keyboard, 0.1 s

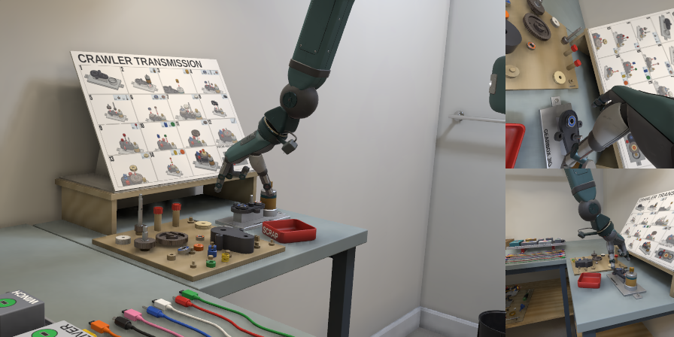R -7 259 1254, 7 94 34, -99 1 16, 68, tips 16 -9 124, 15 105 124, 6 44 74. Base. Camera 336, 1 17 99, 100 -5 0

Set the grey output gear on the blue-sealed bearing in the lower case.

> z3
